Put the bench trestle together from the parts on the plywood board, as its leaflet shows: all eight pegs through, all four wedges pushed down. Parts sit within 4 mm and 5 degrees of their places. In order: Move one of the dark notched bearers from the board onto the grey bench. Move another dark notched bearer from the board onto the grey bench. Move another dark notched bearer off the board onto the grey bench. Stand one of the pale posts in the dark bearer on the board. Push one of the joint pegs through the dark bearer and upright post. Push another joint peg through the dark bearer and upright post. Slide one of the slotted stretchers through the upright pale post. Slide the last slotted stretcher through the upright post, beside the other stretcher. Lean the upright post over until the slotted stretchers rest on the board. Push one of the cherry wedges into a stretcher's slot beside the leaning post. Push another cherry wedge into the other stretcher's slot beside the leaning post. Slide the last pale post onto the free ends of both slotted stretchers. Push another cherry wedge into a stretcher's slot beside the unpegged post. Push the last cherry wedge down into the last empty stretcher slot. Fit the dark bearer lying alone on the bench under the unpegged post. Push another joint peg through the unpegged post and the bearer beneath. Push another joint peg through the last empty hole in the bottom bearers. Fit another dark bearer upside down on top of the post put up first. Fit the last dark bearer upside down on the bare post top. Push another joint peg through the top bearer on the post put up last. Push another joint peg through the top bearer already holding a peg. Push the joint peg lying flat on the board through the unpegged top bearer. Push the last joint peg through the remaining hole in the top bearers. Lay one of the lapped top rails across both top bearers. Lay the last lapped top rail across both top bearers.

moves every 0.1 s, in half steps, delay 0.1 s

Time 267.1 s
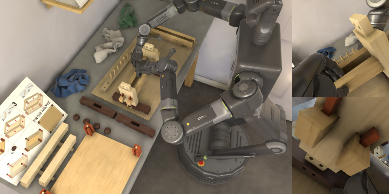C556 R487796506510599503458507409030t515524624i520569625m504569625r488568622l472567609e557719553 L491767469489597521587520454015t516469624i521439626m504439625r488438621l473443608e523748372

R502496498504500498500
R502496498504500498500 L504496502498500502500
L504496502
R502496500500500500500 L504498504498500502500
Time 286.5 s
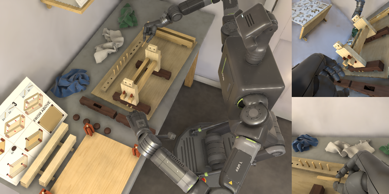C556 R496774529465574442415500552000t515536624i517555626m506544567r490541560l479541554e605711560 L483758389476590537519542411026t515473625i521432626m504433625r488432621l473430609e554734299

R561588458e532544494 Le500500500
R557590460e528550492 Le500498500
R543580461e518548493
R528570470e502538496
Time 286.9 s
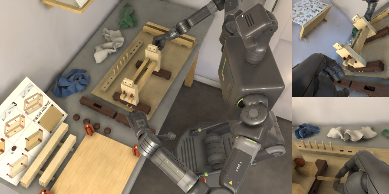C556 R507791522464573442415499552000t515536624i517555626m506544567r490541560l479541554e611721559 L483757389476590537519542411026t515473625i521432626m504433625r488432621l473430609e554734299

R513550479500500498500e484518501
R501530488e472496506
R500516494e474488506
Re486492503
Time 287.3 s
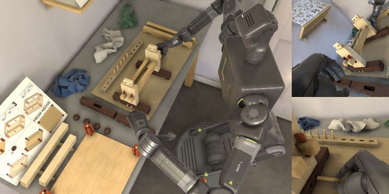C556 R508798519465573442414500552000t515536624i517555626m506544567r490541560l479541554e607722559 L483758389476590537519542411026t515473625i521432626m504433625r488432621l473430609e554734299

hold
hold
R500498498
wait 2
R498500498 L498500498
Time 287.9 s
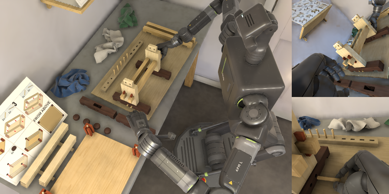C556 R508798519465573442415500552000t515536624i517555626m506544567r490541560l479541554e607722559 L483758389476590537519542411026t515473625i521432626m504433625r488432621l473430609e554734299

Re492498501 L496502496
hold
hold
hold
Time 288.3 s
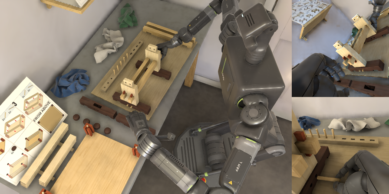C556 R508798518465573442415500552000t515536624i517555626m506544567r490541560l479541554e606721560 L483758389476590537519542411026t515473625i521432626m504433625r488432621l473430609e554734299

hold
R498498500500500502500
R500498498
R500498498498502502500
R500498496496504502500
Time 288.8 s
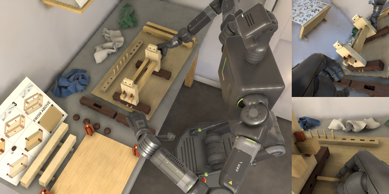C556 R508798518464573442415499552000t515536624i517555626m506544567r490541560l479541554e606722559 L483758389476590537519542411026t515473625i521432626m504433625r488432621l473430609e554734299

R500500496496506502500t502504499r500500501l500500501
R500500496
R498498496498504500500
R498498496
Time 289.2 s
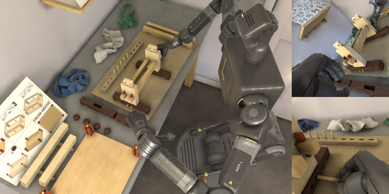C556 R508798518461571441416500555000t516536624i517555626m506544567r490541561l478540555e605721560 L483758389476590537519542411026t515473625i521432626m504433625r488432621l473430609e554734299

R498498494
hold
R498500494
hold
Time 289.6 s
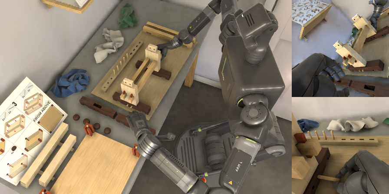C556 R507798517461571441417500555000t516536624i517555626m506544567r490541561l478540555e604720560 L483758389476590537519542411026t515473625i521432626m504433625r488432621l473430609e554734299

R498498494
R495498492
R495498488
R493498488t499503499i500494498
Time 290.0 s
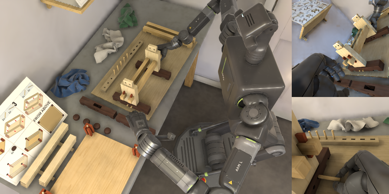C556 R507798516461571441417500555000t517539624i517552625m506544567r490541561l478540555e602720560 L483758389476590537519542411026t515473625i521432626m504433625r488432621l473430609e554734299

R493498488
R493498488t499499501i500501501m500499507r500499506l501499505
R495498488t499502501i500500501
R495500488t500504500
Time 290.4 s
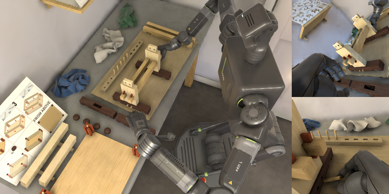C556 R506798514461571441417500555000t515538624i517552626m506543573r490540565l479539559e599719561 L483758389476590537519542411026t515473625i521432626m504433625r488432621l473430609e554734299

R495500488t500505500r500500501
R495498488t500504499i500495499r500500499
R493498488t501508497i502490497m500500497r500500497l500500498
R493498488t501509496
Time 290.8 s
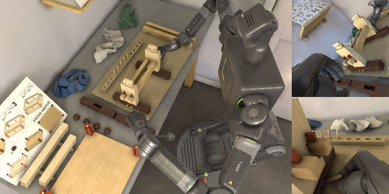C556 R505798512461571441417500555000t515540625i517550625m506543574r490540565l479539559e595718561 L483758389476590537519542411026t515473625i521432626m504433625r488432621l473430609e554734299

R493498488t501509497i501492497m500500497r500500497l500500497
R495498486t501510497i501491497m500500497r500500497
R495498486t501509497m500500497r500500497l501501498
R495498488m500500497r500500497l501501498
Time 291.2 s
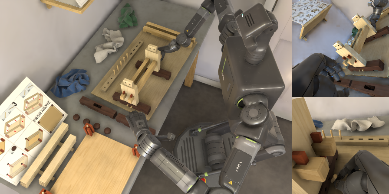C556 R503798509461571441417500555000t515540624i517550625m506543569r490540561l479540556e592717561 L483758389476590537519542411026t515473625i521432626m504433625r488432621l473430609e554734299

R493500490t501509497m500500497r500500497l500501498
R495500490m500500497l500500498
Ri501490496m500500497r500501497l500500498
R498498494i501491497m500500497l500501498
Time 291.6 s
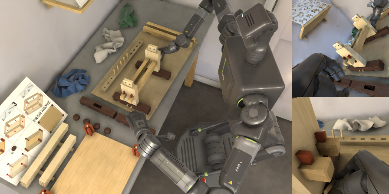C556 R503799508461571441417500556000t514540624i517550625m506544565r490541558l479540553e589717561 L483758389476590537519542411026t515473625i521432626m504433625r488432621l473430609e554734300

Rm500501498l500501498
Rr499501499
R500498498t502504499i501496499m500501500
Rm500500502r500501502l500499501
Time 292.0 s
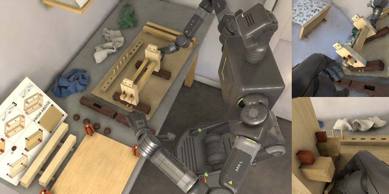C556 R503799508461571441417500555000t514540624i517551625m506544563r490542556l478541551e589717561 L483758389476590537519542411026t515473625i521432626m504433625r488432621l473430609e554734300

Rm500500503r500500503l500499502
Rt501504499i500496499m500499503l501499503
hold
R500498498i500497499m500500501r500500501
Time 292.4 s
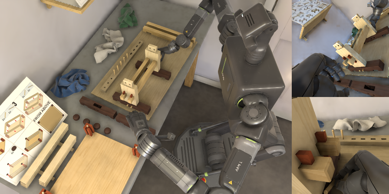C556 R503798508461571441417500555000t513540624i517551626m506544567r490542560l479540554e589717561 L483758389476590537519542411026t515473625i521432626m504433625r488432621l473430609e554734299

R502498500t502503499m500500501
R504498506t502503498
R507496514
R511494521
R516486527e546502501
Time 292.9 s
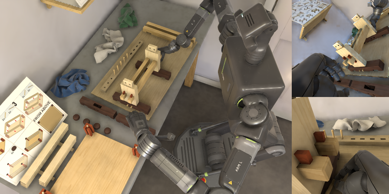C556 R504798510461571441417500555000t514540624i517551626m506544568r490542560l479540554e594718561 L482758389476590537519542411026t515473625i521432626m504433625r488432621l473430609e554734299

R518482531e550496501
R516482527
R511488519
R505492510
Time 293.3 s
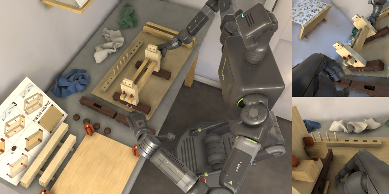C556 R507795515461571441417500555000t514540623i517551626m506544568r490542560l479540554e602717560 L483758389476590537519542411026t515473625i521432626m504433625r488432621l473430609e554734299

R502496504
hold
hold
hold
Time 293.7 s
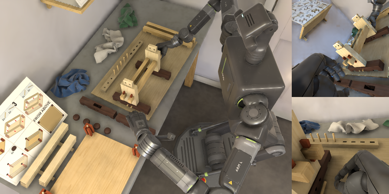C556 R507795516461571441417500555000t515540623i517551626m506544568r490542560l479540554e603717560 L483758389476590537519542411026t515473625i521432626m504433625r488432621l473430609e554734299

R500500496t500499500i500502500m500500501r500499501l500500501
R502502494500498500500t500483502i499518503m500500503r500500502l500500502
R501502492500494500500t500469501i498531502m500500506r500500502l500499504
R503502490500494500500t500467500i499529500r500500502l500499504
R503502488500494500500t500479499i499523498m500500502r500500502
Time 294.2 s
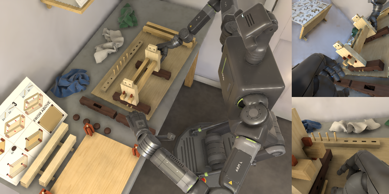C556 R508795515463571440415500553034t514512625i516579628m506544573r490541563l478539558e603717560 L483758389476590537519542411026t515473625i521432626m504433625r488432621l473430609e554734299

R503504488500494500500i499512498m500500501r500500502
R503504488500492500500r500500502
R503504488500492500500i500501499
R503502488500492500500t500501500r500499501
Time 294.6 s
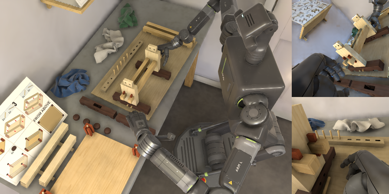C556 R509797513465571439413500549049t515503624i515590626m506543574r490541565l478539559e602718560 L483758389476590537519542411026t515473625i521432626m504433625r488432621l473430609e554734299

R503502490500494500500i500499500r500499501
R503502488500494500500
R503504488500494500500
R503502488500492500500
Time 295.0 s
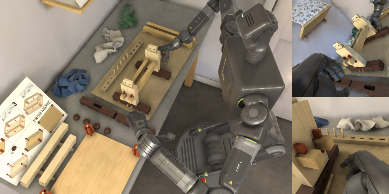C556 R509797511468571437411500545047t515504624i515589626m506543574r490540566l478539559e601718560 L483758389476590537519542411026t515473625i521432626m504433625r488432621l473430609e554734299

R503504490500492500500
R501502490
R501502492500496500500
hold
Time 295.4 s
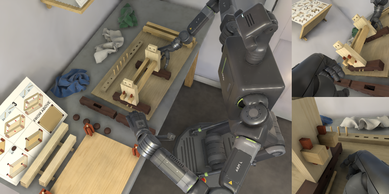C556 R510798509471571436409500542047t515504624i515589626m506543574r490540566l478539559e601719560 L483758389476590537519542411026t515473625i521432626m504433625r488432621l473430609e554734299

hold
hold
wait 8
R498498496504500500500
R495498492508500497500
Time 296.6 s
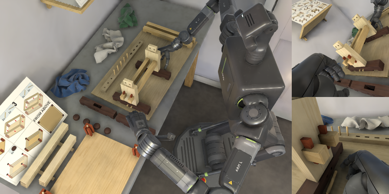C556 R510798509471571436409500541047t515504624i515589626m506543574r490540566l478539559e600718560 L483758389476590537519542411026t515473625i521432626m504433625r488432621l473430609e554734299

R491500485512500495500
R491504481516500493500
R493506480514500493500
R495506484
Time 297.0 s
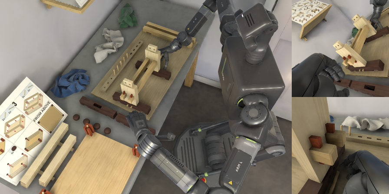C556 R509799506474578443409500541047t515504624i515589626m506543574r490540566l478539559e594717561 L483758389476590537519542411026t515473625i521432626m504433625r488432621l473430609e554734299

R495504490504500498500
hold
R500502498t500501500
hold
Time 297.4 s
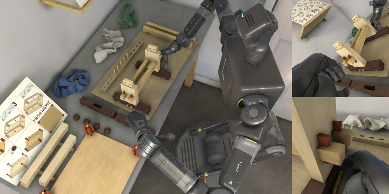C556 R508800505475579444409500541048t515504624i515589626m506543574r490540566l478539559e592717561 L483758389476590537519542411026t515473625i521432626m504433625r488432621l473430609e554734299

R500500498
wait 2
Rt499506500i500497500
hold
Ri500497500
Rt499505500i500496500
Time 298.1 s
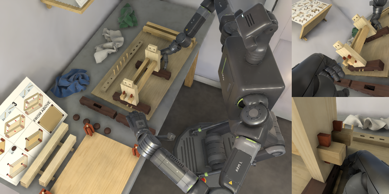C556 R508800505475579444409500541043t516508624i515587626m506543574r490540566l478539559e592717561 L483758389476590537519542411026t515473625i521432626m504433625r488432621l473430609e554734299

hold
Rt499505500i500496500
Rt499504500i500496500
Rt499504500i500496500
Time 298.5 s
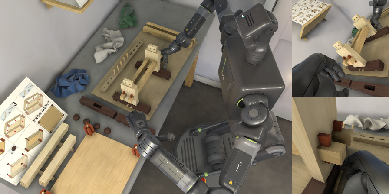C556 R508800505475579444409500541037t516511624i515583626m506543574r490540566l478539559e592717561 L483758389476590537519542411026t515473625i521432626m504433625r488432621l473430609e554734299

Ri500496500
Rt499502500i500498500
Rt499507500i500494500m500500497r500500497l501500498
hold
Rt499508499i500493499m500500497r500500497l501500497
Rm500500497r500500497
Ri500493499m500500497r500500497l500500498
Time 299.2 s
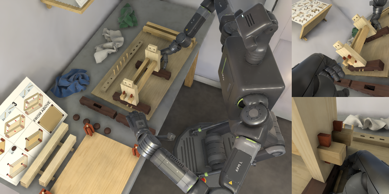C556 R508800505475579444409500541035t516512625i515582626m506544571r490540563l479539557e592717561 L483758389476590537519542411026t515473625i521432626m504433625r488432621l473430609e554734299

Rm500500497r500500497l500500498
hold
Rm500500497r500501498l500501498
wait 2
R502500502m500501499r499501499l500501499
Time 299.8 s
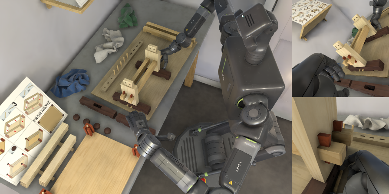C556 R508800505475579444409500541035t516512624i515582625m506544565r490541559l479540553e592717561 L483758389476590537519542411026t515473625i521432626m504433625r488432621l473430609e554734299

R504498506
R509496511
R511494515
R517494521t499508500i500493500r500501499e528492502
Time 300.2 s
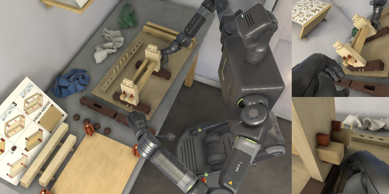C556 R509800506475579444409500541029t515516624i515577625m506545565r490542558l478541553e595716561 L483758389476590537519542411026t515473625i521432626m504433625r488432621l473430609e554734299

R522494529t500506500i500495500e536490502
R527496538t500499501i500500501m500499510r500498509l501498507e548490497
R520498529t500502501i500497501e536494496
Rt500503500i500496500r500499507e516496499
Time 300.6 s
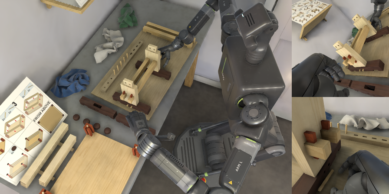C556 R514799512475579444409500541023t515521624i515574625m506543570r490540562l479539556e603715560 L483758389477590537519542411026t515473625i521432626m504433625r488432621l473430609e554734300

Rt500505500i500494500
R500498498t500505500i500494500
Rt500504500i500495500
Rt500504500i500494500
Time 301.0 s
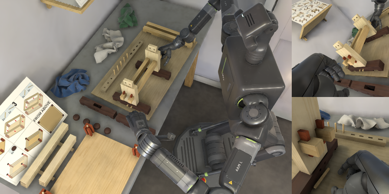C556 R514799513475579444409500541014t515526625i515567626m506543574r490540566l479539559e603714560 L483758389476590537519542411026t515473625i521432626m504433625r488432621l473430609e554734299

Rt500504500i500494500
Rt499504500i500494500
Rt500504500i501494500
Rt500505500i501494500
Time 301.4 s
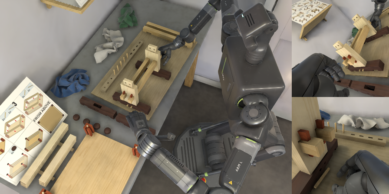C556 R514799513475579444409500541006t515531624i516560626m506544574r490540566l479539559e603714560 L483758389476590537519542411026t515473625i521432626m504433625r488432621l473430609e554734299

Rt500505500i501494500
Rt500505500i501494500
R498498498t500505500
R494494496498502494500t500505500i500497499
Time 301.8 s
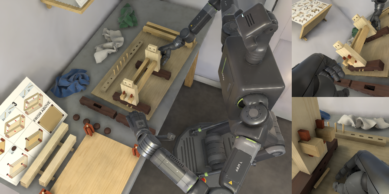C556 R514799513475579444409500541000t515537625i517553626m506544574r490540566l479539559e603714560 L483758389476590537519542411026t515473625i521432626m504433625r488432621l473430609e554734299

R489492491495504486500t500505500
R485488485491504481500t500504499i500498499
R481488479488504477500i500499500m500500499r500500499
R479486479488506477500t500503499i500501500
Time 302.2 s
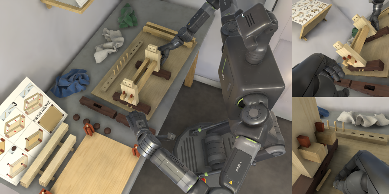C556 R512797511481578441410510543000t515538625i517550625m506544574r490540566l479539559e598712561 L483758389476590537519542411026t515473625i521432626m504433625r488432621l473430609e554734299

R480488477489504479500t500504499i500501500
R485492479493502486500t500505499i500498500
R489496481t500504499i499500500
R491500483500502498500t501506498i501497499
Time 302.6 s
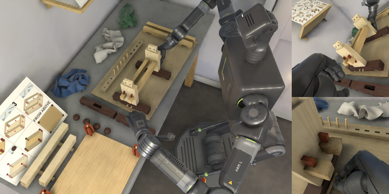C556 R509796507489577437413524544000t515539625i517551626m506544574r490540566l479539559e593713561 L483758389476590537519542411026t515473625i521432626m504433625r488432621l473430609e554734299

R493500484t501506498i501494498m500500498r500500498l500500498
R495504486t501506498i501494498m500500497r500500497l500500497
R497506492m500500497r500500497
R498508496502498500500i501495498m500500497r500501498l500501498
